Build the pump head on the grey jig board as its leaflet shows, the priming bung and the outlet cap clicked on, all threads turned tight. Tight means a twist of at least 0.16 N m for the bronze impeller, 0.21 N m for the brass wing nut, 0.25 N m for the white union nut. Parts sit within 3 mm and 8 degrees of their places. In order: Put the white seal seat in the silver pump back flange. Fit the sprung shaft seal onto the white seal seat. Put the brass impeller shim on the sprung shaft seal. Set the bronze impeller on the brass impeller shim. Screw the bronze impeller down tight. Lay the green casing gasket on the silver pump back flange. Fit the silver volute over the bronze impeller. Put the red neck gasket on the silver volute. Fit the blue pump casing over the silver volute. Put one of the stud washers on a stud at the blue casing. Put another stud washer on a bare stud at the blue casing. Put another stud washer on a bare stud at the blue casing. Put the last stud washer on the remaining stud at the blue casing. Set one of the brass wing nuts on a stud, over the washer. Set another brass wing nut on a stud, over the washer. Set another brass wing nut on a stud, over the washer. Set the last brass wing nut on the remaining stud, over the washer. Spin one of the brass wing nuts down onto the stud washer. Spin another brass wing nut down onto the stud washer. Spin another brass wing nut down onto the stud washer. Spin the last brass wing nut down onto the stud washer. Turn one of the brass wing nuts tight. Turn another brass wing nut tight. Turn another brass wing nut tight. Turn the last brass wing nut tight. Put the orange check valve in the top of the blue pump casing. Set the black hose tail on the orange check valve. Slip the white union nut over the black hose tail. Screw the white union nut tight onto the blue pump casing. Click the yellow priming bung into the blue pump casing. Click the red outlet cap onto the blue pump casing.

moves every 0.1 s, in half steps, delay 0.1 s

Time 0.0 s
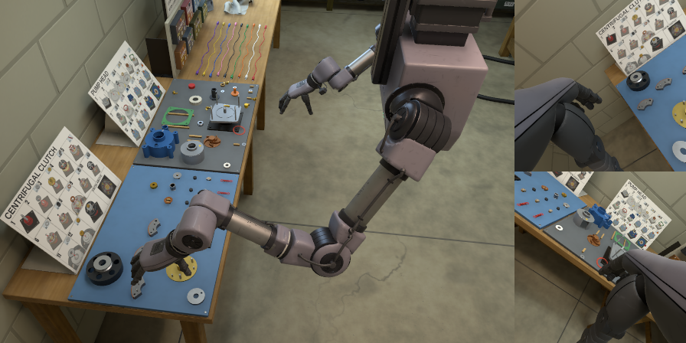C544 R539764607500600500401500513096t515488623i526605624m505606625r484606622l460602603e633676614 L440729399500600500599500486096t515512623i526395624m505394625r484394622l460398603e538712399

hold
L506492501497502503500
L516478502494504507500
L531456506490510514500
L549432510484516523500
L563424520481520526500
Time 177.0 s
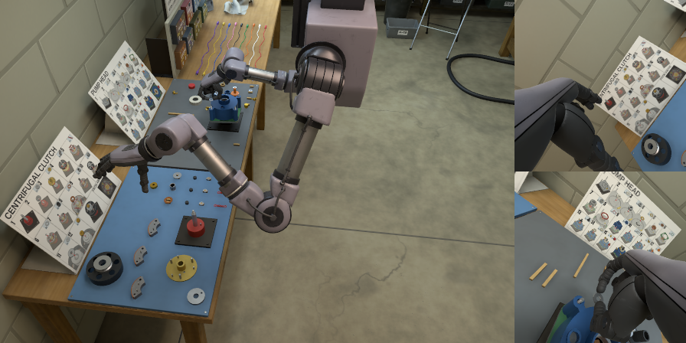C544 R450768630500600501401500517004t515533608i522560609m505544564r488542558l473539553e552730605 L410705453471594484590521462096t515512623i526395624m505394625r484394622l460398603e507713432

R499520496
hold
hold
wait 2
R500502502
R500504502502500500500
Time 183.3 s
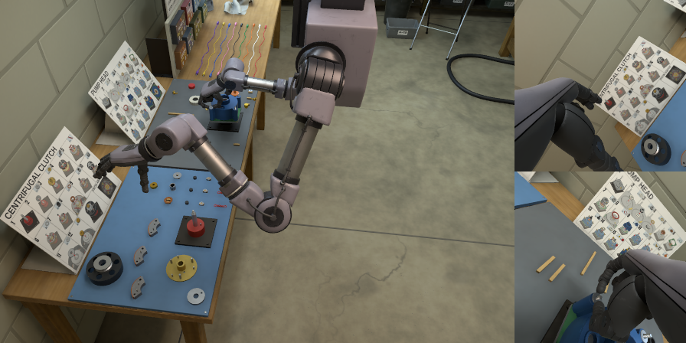C544 R450775628501600510401499514004t516533609i522559610m505544566r488542558l472540553e551731598 L410705453471594484590521462096t515512623i526395624m505394625r484394622l460398603e507713432

R500508500m500500501
R500500500
hold
Rm500500499
Rl500501499
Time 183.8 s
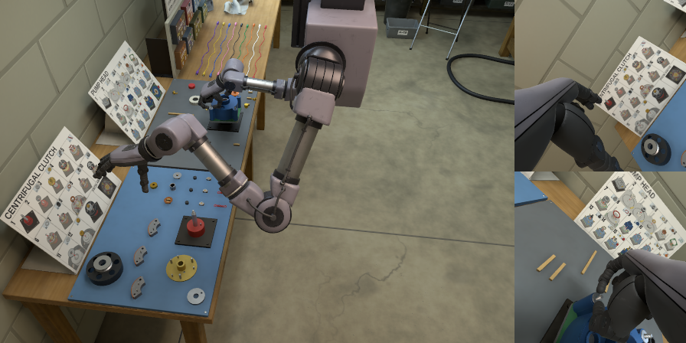C544 R450776628501599510401500514004t516533608i522559610m505544567r488542559l473539554e551731598 L410705453471594484590521462096t515512623i526395624m505394625r484394622l460398603e507713432

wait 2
Rt500503499i500498499
Rt500501500i500499500
Rt500499500i500501500
hold
Rt500498500i500502500
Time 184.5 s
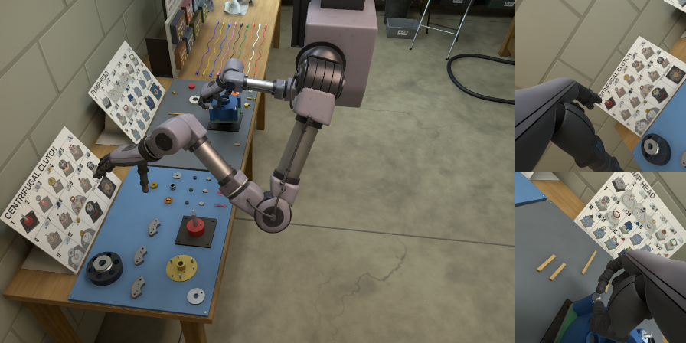C544 R450776628501599510401500514004t516532608i522559610m505544566r488542559l472540553e551731598 L410705453471594484590521462096t515512623i526395624m505394625r484394622l460398603e507713432

Rt500498500i500502500
Rt500495501i500504500
Rt500494501i500504500
Rt500497500m500500503r500499503l500499503
Ri500502500m500500506r500499505l500499504
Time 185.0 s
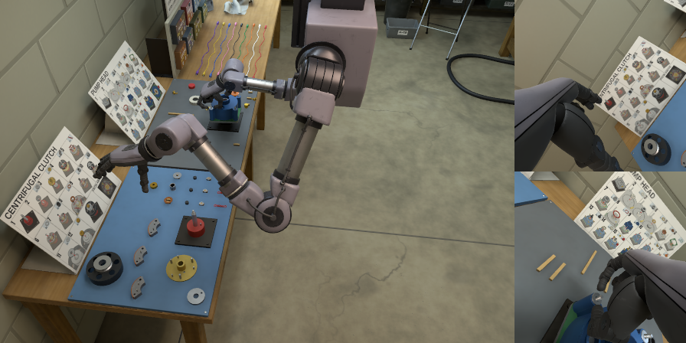C544 R450776628501599510401500514012t516527609i522564610m505544566r488542559l472540553e551731598 L410705453471594484590521462096t515512623i526395624m505394625r484394622l460398603e507713432

Rr500499504l500499504
Rm500500504r500499503l500499503
R500498500t499501500m500500503r500499502l500499502
R500494500r500500502l500499502
R500486500
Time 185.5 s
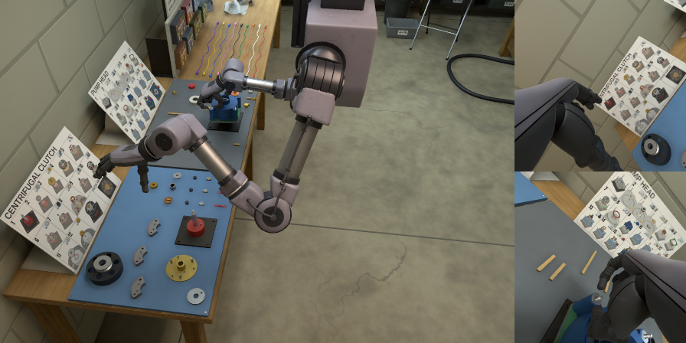C544 R450775628501599510401500514012t516527609i523566610m505544573r489540565l473538558e551731598 L410705453471594484590521462096t515512623i526395624m505394625r484394622l460398603e507713432

R500474500m500500501r500500501l500500501
R500466500
R500466500
R500474500
R500486500
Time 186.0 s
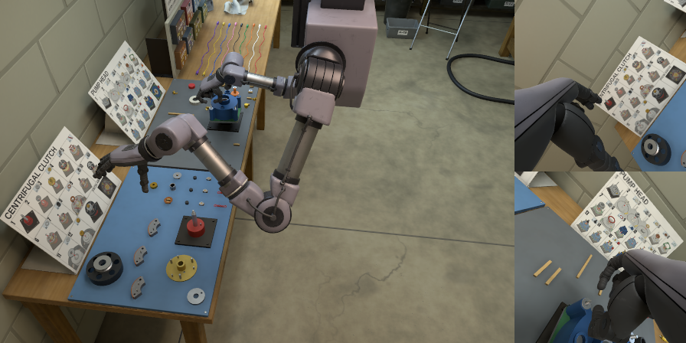C544 R450768628501599510401499514012t515528609i523566610m505544574r489540566l473537559e550731599 L410705453471594484590521462096t515512623i526395624m505394625r484394622l460398603e507713432

hold
hold
hold
B497498502
B490492507
B482485513
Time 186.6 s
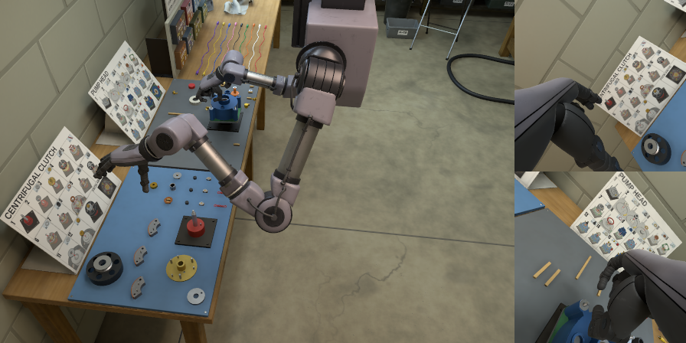C544 R450767628501599510401499513012t515528609i523566610m505544574r489540566l473537559e551731599 L411705453471594484590521463096t515512623i526395624m505394625r484394622l460398603e508713432

B474479518
B468473523
B462468527
B456463531
B453461533
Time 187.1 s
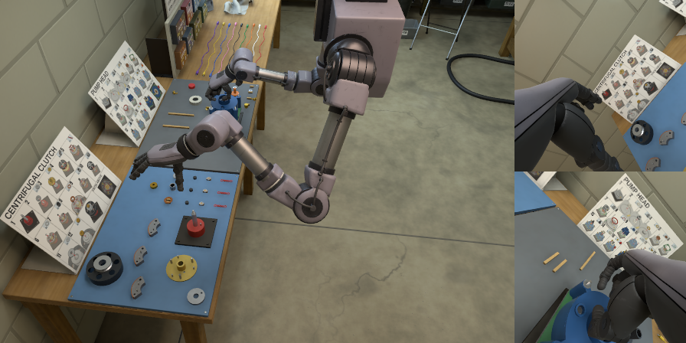C544 R461767631500599510400500505012t515528609i523566610m505544574r489540566l473537559e562731609 L437705454473594482593521471096t515512623i526395624m505394625r484394622l460398603e532713439

B452459536
B450457537
B449456537
B450458536
B452459535
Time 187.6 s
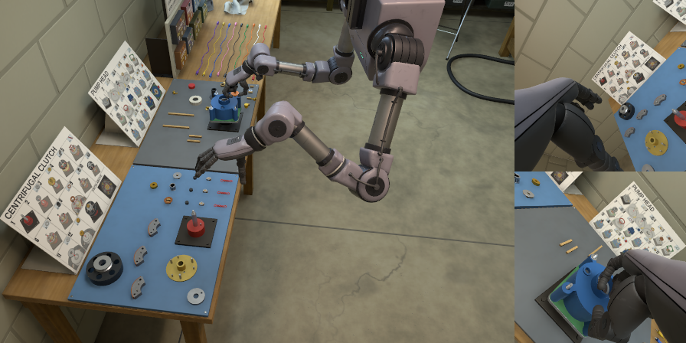C544 R478767637499599510400500491012t515528609i523566610m505544574r489540566l473537559e580731629 L478705458475594478596521484096t515512623i526395624m505394625r484394622l460398603e573713456

B455463532
B461468528
R497500497 B467472524
B474478519
B481484514
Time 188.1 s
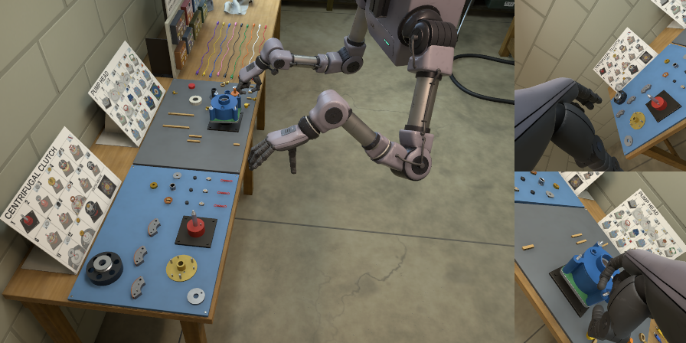C544 R491767645498599510402500480012t515528609i523566610m505544574r489540566l473537559e594731648 L511705467478594476598521494096t515512623i526395624m505394625r484394622l460398603e607713476

B488490509
hold
hold
hold
hold
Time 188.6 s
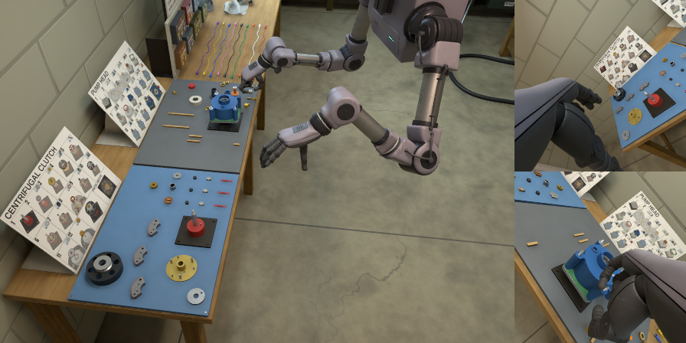C544 R492767645497599510402499478012t515528609i523566610m505544574r489540566l473537559e597731654 L516705468479594475598521496096t515512623i526395624m505394625r484394622l460398603e615713482

hold
hold
R500506516498502500500t500501500i500498500
R499516537498506500500t501502499i500497499m500500499
R499528568496512501500t500501500i500499500m500499500
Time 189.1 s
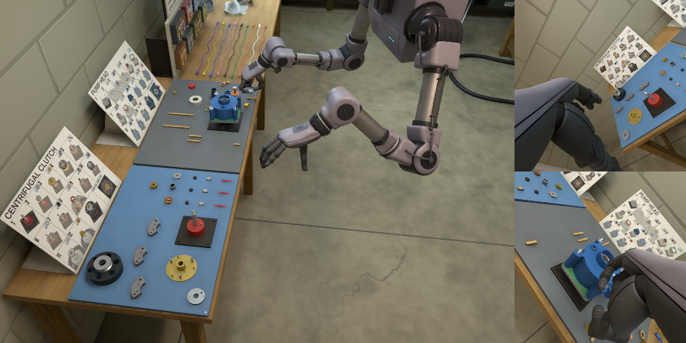C544 R492768648498600509402500479011t515528609i522565610m505544574r489540566l473537559e597730655 L516705468479594475598521496096t515512623i526395624m505394625r484394622l460398603e615713482

R498536588493516502500t500502499i500498499m500500499
R498542605491518502500t500500501i500501500m500500501
R496546613491518502500t500499500
R496546613493518502500t500499500i500501501
R496544611493518502500
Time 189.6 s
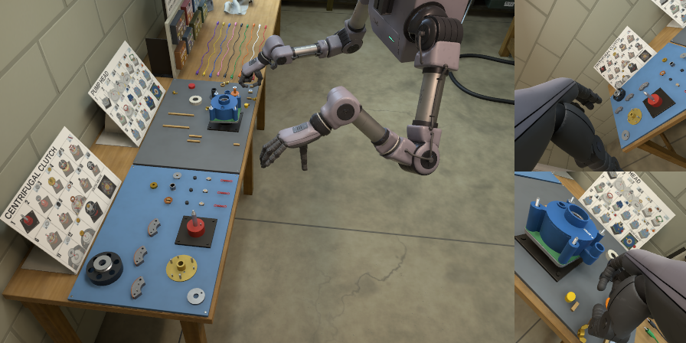C544 R492779674498600503400498494010t515529608i522564609m505543575r489540566l473537559e598724678 L517705468479594475598521496096t515512623i526395624m505394625r484394622l460398603e615713482

R499544607493518502500
R500540597493518502500
R500532574495514503500
R498518547498508501500
R499508520
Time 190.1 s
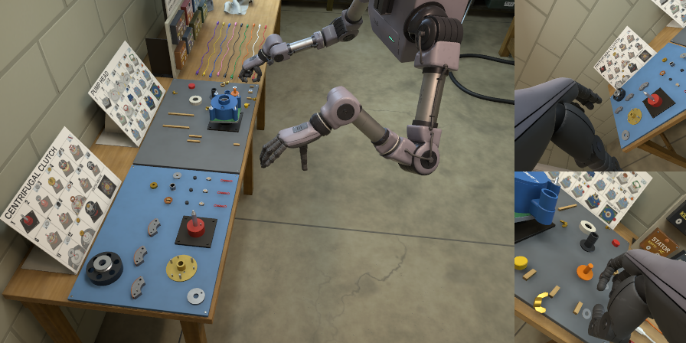C544 R491789699496600497401496509010t515529608i522564610m505543575r489540566l473537559e595717690 L517705468479594475598521496096t515512623i526395624m505394625r484394622l460398603e615713482

hold
R500502500
hold
hold
R499512498
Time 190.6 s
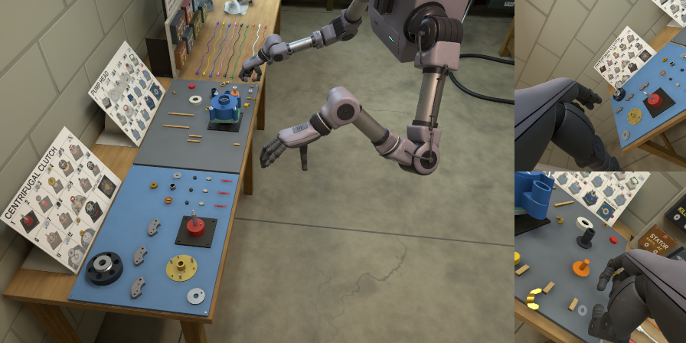C544 R491790701496600497401496510010t515529608i522564610m505543575r489540566l473537559e594716691 L517705468479594475598521496096t515512623i526395624m505394625r484394622l460398603e615713482

R499526498503500497500
R500540498503500495500
R500548500505500495500
R500546500503500497500
R500532500
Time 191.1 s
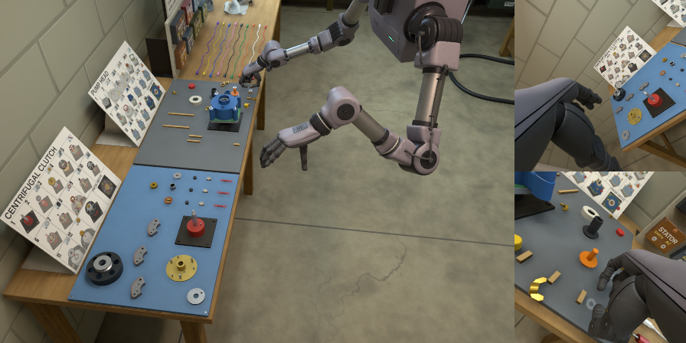C544 R491799700499600499400499510010t515529608i522564610m505543575r489540566l473537559e590719685 L517705468479594475598521496096t515512623i526395624m505394625r484394622l460398603e615713482

R500520500
R500510500
R500504500
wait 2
Rt500504500i500497500
R500502500500500498500t500502500i500499500m500500499
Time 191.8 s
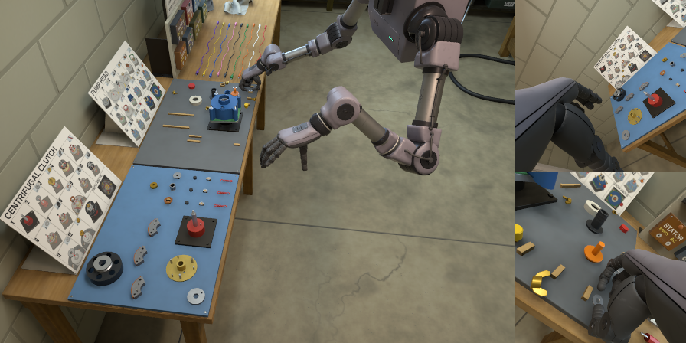C544 R491803700499600500400499510010t516529608i522564609m505543575r489540566l473537559e587721682 L516705468479594475598521496096t515512623i526395624m505394625r484394622l460398603e615713482

Rt501504499i500497499m500500498r500500498l500500498
Rt501503499i500497499m500500497r500500497
R502502500t500503499i500497499m500500497r500500497l500500497
Ri500498499m500500497r500500497
R500502500t500502499i500497499m500500497r500500497l500500498
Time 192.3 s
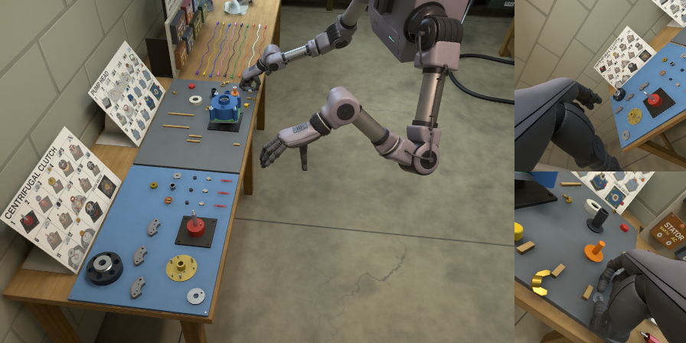C544 R491803700500600500400500510004t516533607i522561608m505544571r489540563l473538557e587721682 L516705468479594475598521496096t515512623i526395624m505394625r484394622l460398603e615713482

Rm500500497r500500497l500500498
Rt501503500m500500497r500501497l500500498
Rm500500497l500501498
Rm500500497
Rm500501498r500501499l500501499
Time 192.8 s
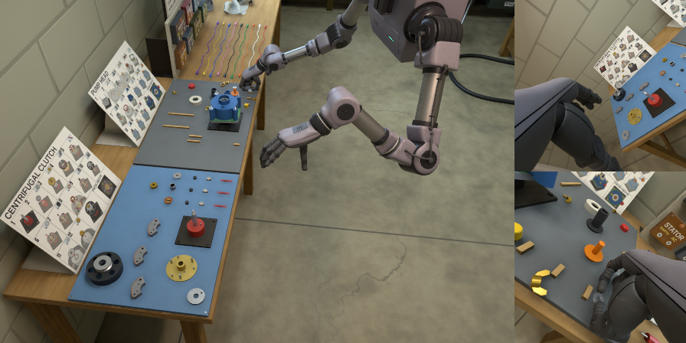C544 R491803701500600500400500510004t516533607i522560609m505544566r488541558l473538554e587721682 L517705468479594475598521496096t515512623i526395624m505394625r484394622l460398603e615713482

hold
hold
R500500498l500501499
R500492498
R499476487
R494460476500502500500
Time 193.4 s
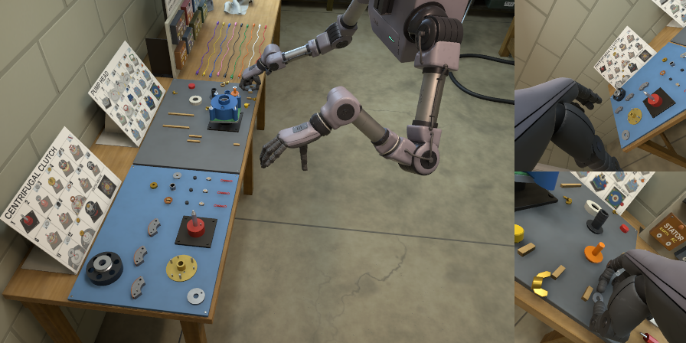C544 R491801699500600500400500510004t516533608i522560609m505545565r488542557l472540552e588720683 L517705468479594475598521496096t515512623i526395624m505394625r484394622l460398603e615713482

R488450451t501504498i500496499
R480444427
R478442410500502500500
R476444407
R476446407500502500500
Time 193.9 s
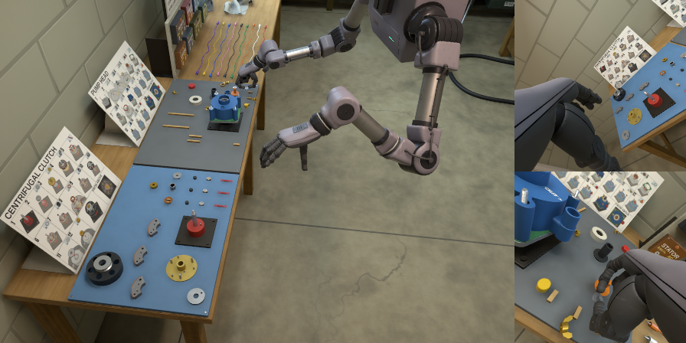C544 R487787682500600500401500512004t516533608i522560609m505545565r488542557l472540552e591723678 L517705468479594475598521496096t515512623i526395624m505394625r484394622l460398603e615713482

R475444405
R477444405500502500500
R476446407
R480462418
R481478435
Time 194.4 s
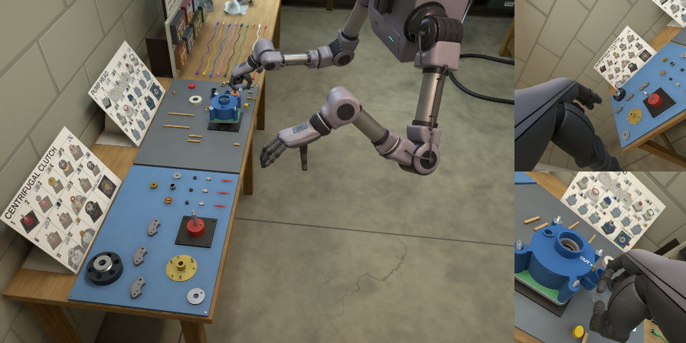C544 R480772657499600500401499513004t516533608i522560609m505545565r488542557l472540552e587728660 L517705468479594475598521496096t515512623i526395624m505394625r484394622l460398603e615713482

R489496462
R496506483500502500500
R500508494
hold
hold
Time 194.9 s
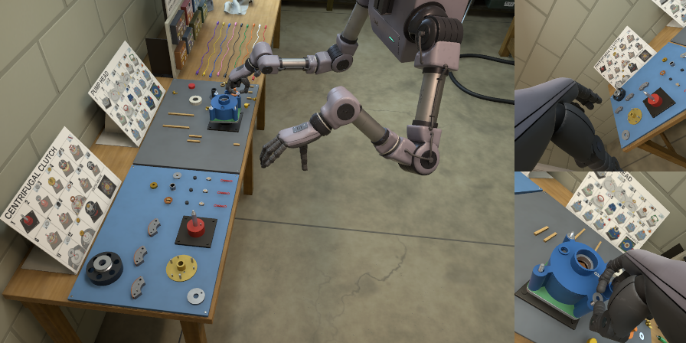C544 R478772649500600500401500514004t516533608i522560609m505545565r488542557l472540552e584729650 L517705468479594475598521496096t515512623i526395624m505394625r484394622l460398603e615713482

hold
R501500502
R503502503501500502500
R505506503503500505500
R504510501
R502510500
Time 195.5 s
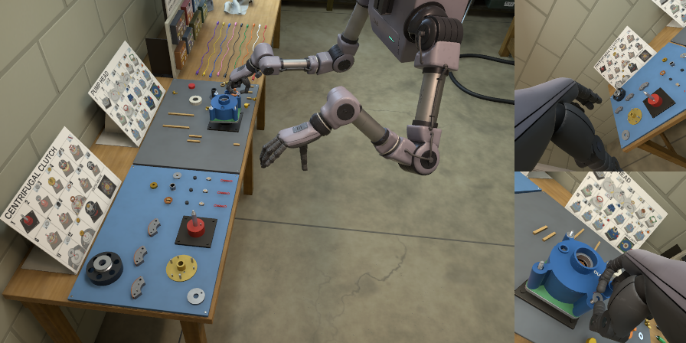C544 R479773650498600501401497514004t516533608i522560609m505545565r488542557l472540552e585729650 L517705468479594475598521496096t515512623i526395624m505394625r484394622l460398603e615713482

R500510500
R500512500
R500512500
R500510500
R500510500
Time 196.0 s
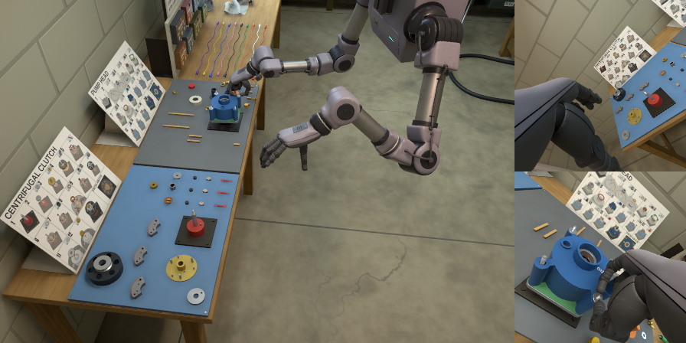C544 R479776650498600501401497514004t516533608i522560609m505545565r488542557l472540552e585730650 L517705468479594475598521496096t515512623i526395624m505394625r484394622l460398603e615713482

R500508500
R500500500
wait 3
R500500500
hold
Rt500502499i500498499
Rt500501500i500499500
Rt500499500i500501500
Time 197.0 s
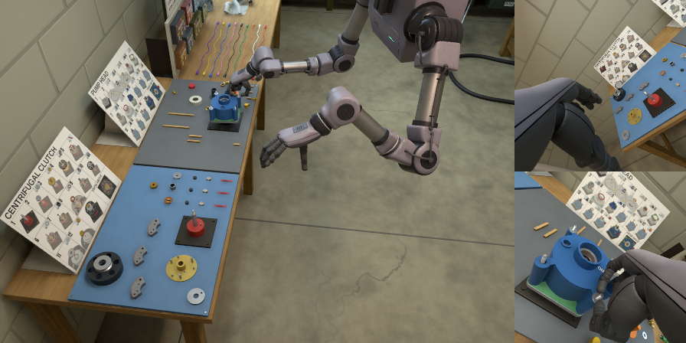C544 R479776650498600501401497514004t516533608i522560609m505545565r488542557l472540552e585730650 L517705468479594475598521496096t515512623i526395624m505394625r484394622l460398603e615713482

hold
Rt500498500i500502500
Rt500497500i500503500m500500501r500500501l500500501
hold
Ri500502500
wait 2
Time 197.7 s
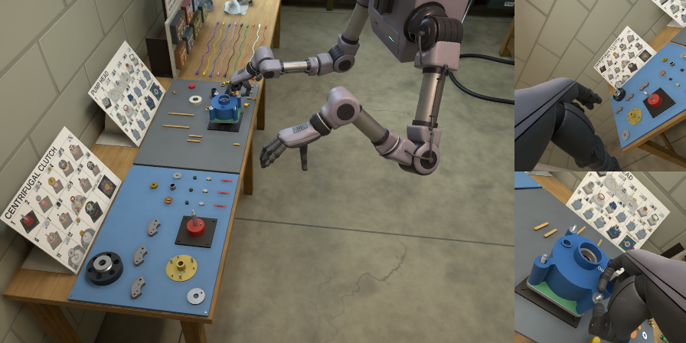C544 R479776650498600501401497514010t516529608i522564609m505545566r488542558l472540553e585730650 L517705468479594475598521496096t515512623i526395624m505394625r484394622l460398603e615713482

hold
Rm500499501r500499501l500499501
R500496500m500499502
R500492500m500499504r500499503l500499502
R499484504m500500505r500499505l500499504
R499474512500498500500m500500505r500499505l500499504
R496474532m500500504r500500504l500499503
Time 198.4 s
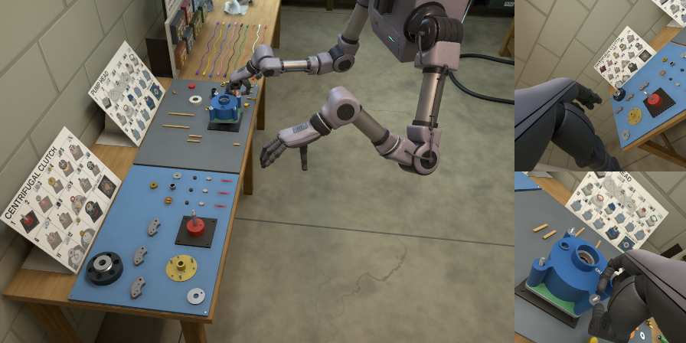C544 R479773650498600501401497514009t516529608i522564609m505543571r489540563l473538557e585730650 L517705468479594475598521496096t515512623i526395624m505394625r484394622l460398603e615713482

R491492558498496500500r500500502l500500502
R488512578499494498500
R489528592500492498500
R487536598500492500500
R487538600498494500500
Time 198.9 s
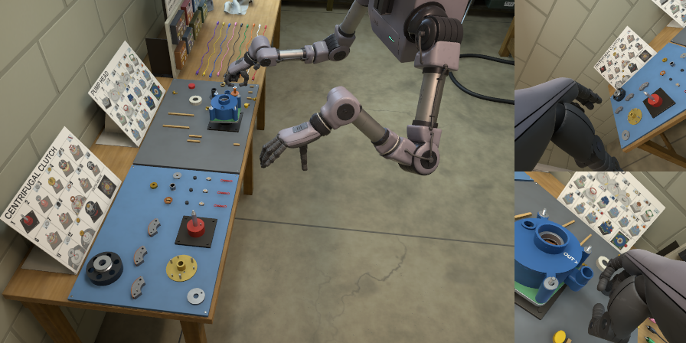C544 R476775669499600501400498508009t516529608i522564609m505543574r489540566l473538559e583726666 L516705468479594475598521496096t515512623i526395624m505394625r484394622l460398603e615713482

R486538602498494500500
R485536597500492500500
R487538598500492500500
R486536594500494500500
R489530582500496500500
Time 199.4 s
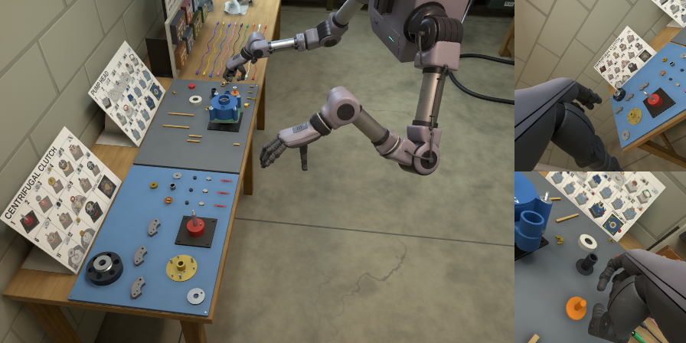C544 R472787699500600499400500501009t516529608i522564609m505543574r489540566l473538559e572716682 L517705468479594475598521496096t515512623i526395624m505394625r484394622l460398603e615713482

R492520554500496500500
R496512532
R498506514
hold
hold
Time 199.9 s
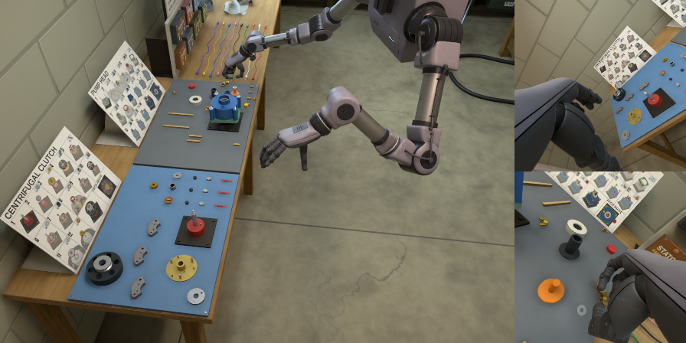C544 R471790707500600499400500499009t516529608i522564609m505543574r489540566l473538559e567713683 L517705468479594475598521496096t515512623i526395624m505394625r484394622l460398603e615713482

hold
R500512498
R500526498
R500542498
R500550498
R499544498
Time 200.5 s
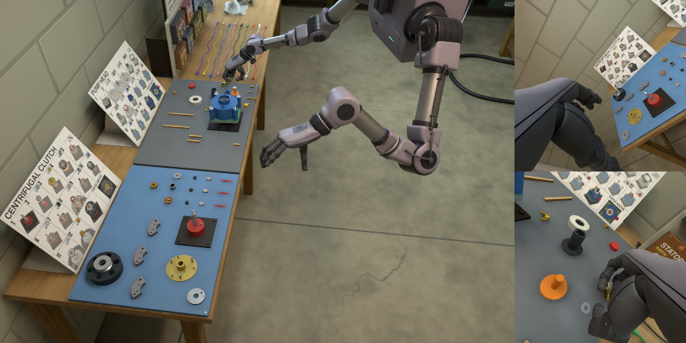C544 R471797707500600499400500499009t516529608i522564609m505543574r489540566l473538559e560712679 L517705468479594475598521496096t515512623i526395624m505394625r484394622l460398603e615713482

R498532500
R500518500
R500508500
R501504502
R500502500t499499501
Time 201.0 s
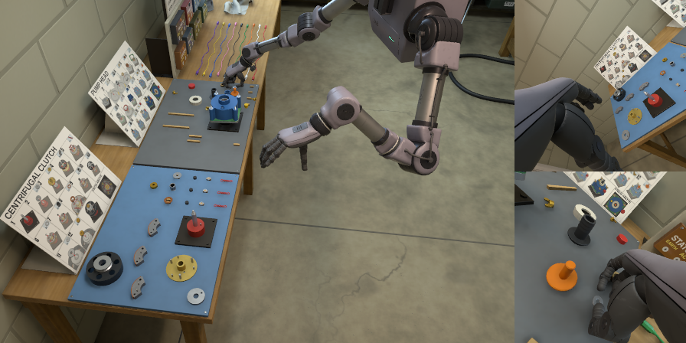C544 R471803707499600499400499499009t516530607i522564609m505543574r489540566l473538559e552708675 L517705468479594475598521496096t515512623i526395624m505394625r484394622l460398603e615713482

Rt499499502
hold
Rt500500501i500499500
Rt500504501i500495500
hold
R502500500
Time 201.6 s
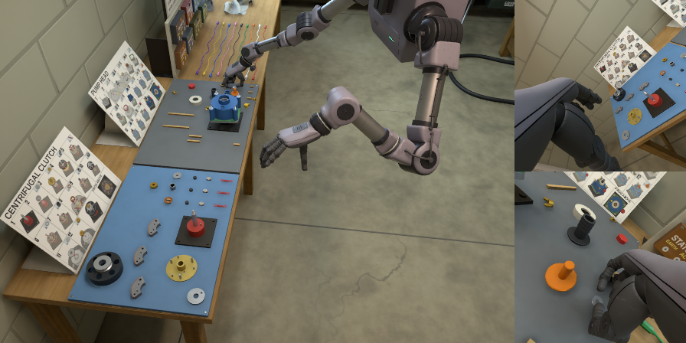C544 R471803707500600499400500499005t516532607i522561609m505543574r489540566l473538559e551707675 L517705468479594475598521496096t515512623i526395624m505394625r484394622l460398603e615713482

Rt500499500i500499499
Rt500502499i500497498m500500497r500500497l500500498
hold
R500502500i500497500m500500497r500500497l500500497
Rt499499501i500502502m500500503r500500503l500500502
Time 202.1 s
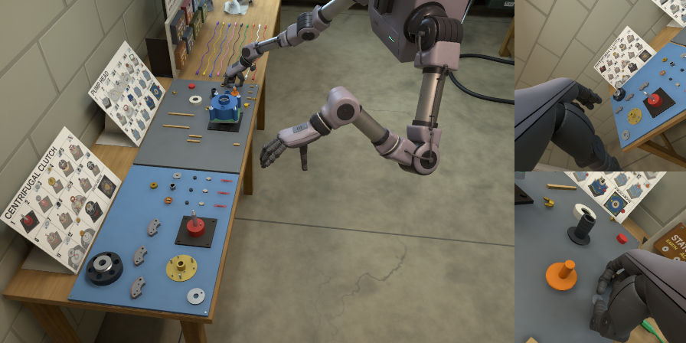C544 R471803707500600499400500499000t516535607i522557608m505543571r489540563l473538558e552708675 L517705468479594475598521496096t515512623i526395624m505394625r484394622l460398603e615713482

Rt499498502
Ri500503501
Rt499498502
hold
Rt500498502
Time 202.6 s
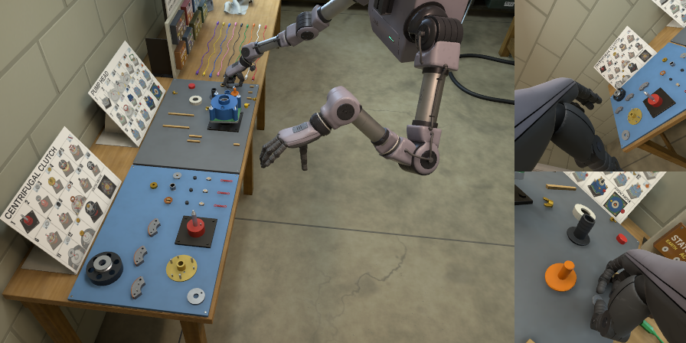C544 R471803707499600499400499499001t516535608i522559609m505543574r489540566l473538560e551707675 L516705468479594475598521496096t515512623i526395624m505394625r484394622l460398603e615713482

Rt500498502
hold
R502504499t499496502i500501500
Rt499492502i500505500
Rt499491502
Rt499491502
Rt500493502
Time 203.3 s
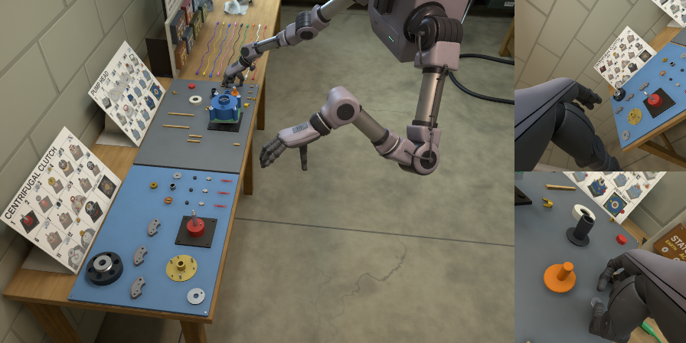C544 R471803707499600499400499499008t515530608i522564609m505543574r489540566l473538560e551707675 L516705468479594475598521496096t515512623i526395624m505394625r484394622l460398603e615713482

Rt500494502
hold
R506500500t500497502
R506492500
R504476499t499500501
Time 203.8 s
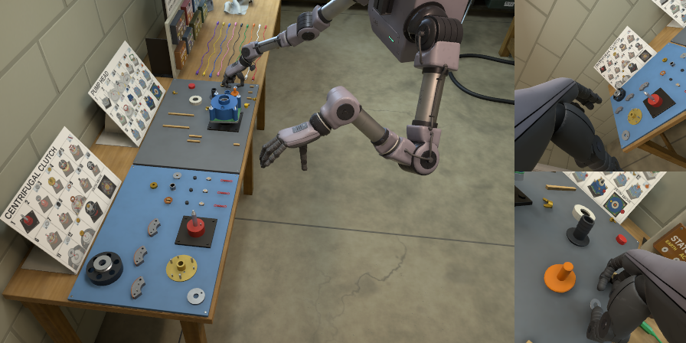C544 R471802707500600499400500499014t516525609i522564609m505543574r489540566l473538560e552708675 L516705468479594475598521496096t515512623i526395624m505394625r484394622l460398603e615713482

R502456500502500500500t500503499
R504454499t500504498
R505464497
R500480498500500500500
R500492500t500501500
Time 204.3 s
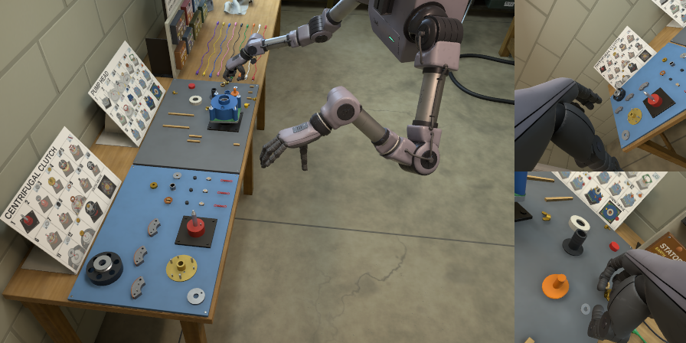C544 R472792707500600501400500499011t515528608i522564609m505543574r489540566l473538560e566713681 L517705468479594475598521496096t515512623i526395624m505394625r484394622l460398603e615713482

hold
hold
R502498500
R502494500500498500500
R504492501500496500500
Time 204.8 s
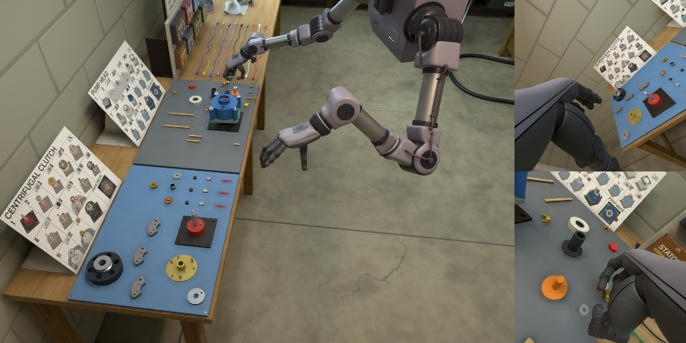C544 R472792707500600501400500499010t515529608i522564609m505543574r489540566l473538560e567713682 L517705468479594475598521496096t515512623i526395624m505394625r484394622l460398603e615713482

R504492501500496500500
hold
hold
hold
R500512500
R500526500
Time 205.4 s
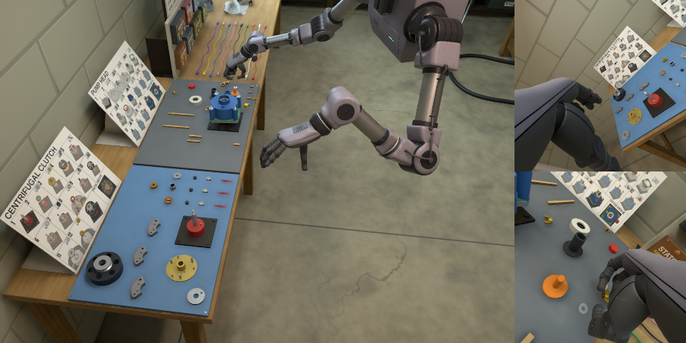C544 R473790707500600501400500497010t515529608i522564609m505543574r489540566l473538560e569713684 L517705468479594475598521496096t515512623i526395624m505394625r484394622l460398603e615713482

R500540500
R500548500
R500544498
R500534500
R500522500
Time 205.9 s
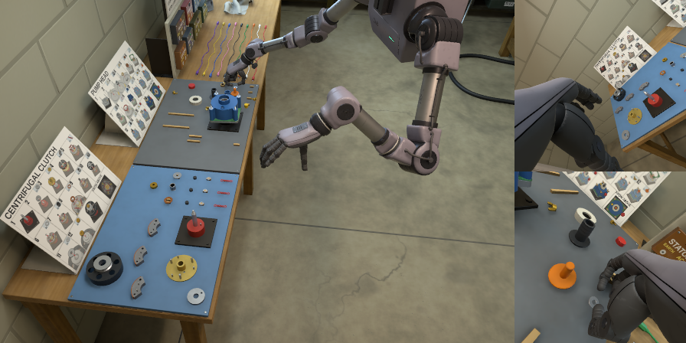C544 R473800707500600501400500497010t515529608i522564609m505543574r489540566l473538560e560712678 L517705468479594475598521496096t515512623i526395624m505394625r484394622l460398603e615713482

R498510500
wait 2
Ri500501501
hold
Rt500501501i500499501
Rt500504501i500496501
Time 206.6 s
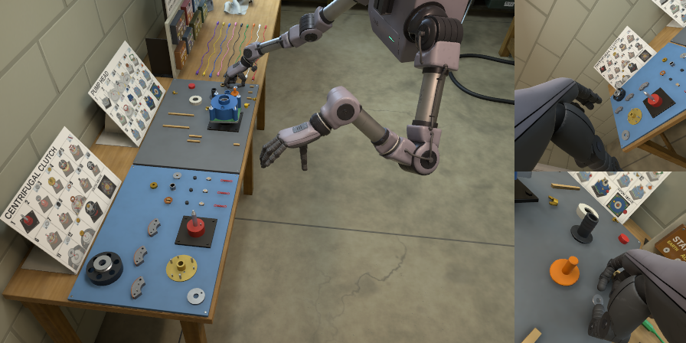C544 R472803707500600501400500497010t516529608i522563609m505543574r489540566l473538560e555709676 L516705468479594475598521496096t515512623i526395624m505394625r484394622l460398603e615713482

R504502499
R504502499t500504500
Rt500500499i500499499
Rt501502499i500496498m500500497r500500497l500500497
hold
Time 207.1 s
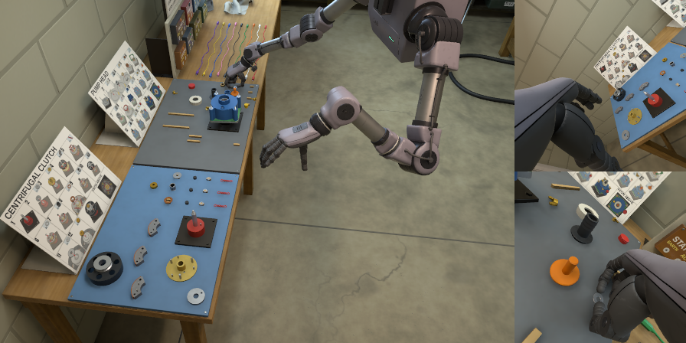C544 R473803707500600501400500497004t516532608i522560609m505543574r489540566l473538560e556710676 L516705468479594475598521496096t515512623i526395624m505394625r484394622l460398603e615713482

Rm500500497r500500497
Rt500504499m500500497r500500497l500500498
Rm500500497r500500497l500500498
Rm500500497r500500497l500500498
Rm500500497r500501497l500500498
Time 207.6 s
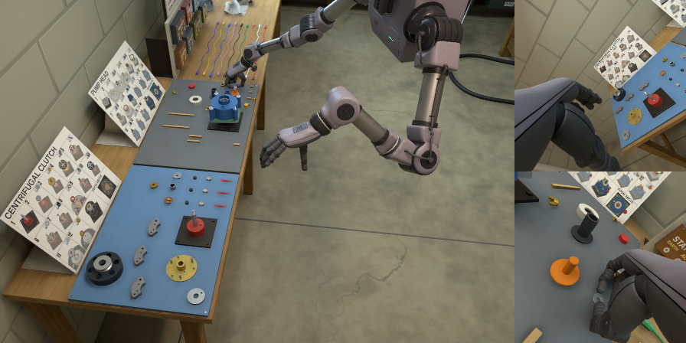C544 R473803707500600501400500497004t515532608i522559609m505543569r489540561l473538555e556710676 L516705468479594475598521496096t515512623i526395624m505394625r484394622l460398603e615713482

hold
Rm500500497l500501498
R502498500m500501498r500501499
R502490500
R500470500
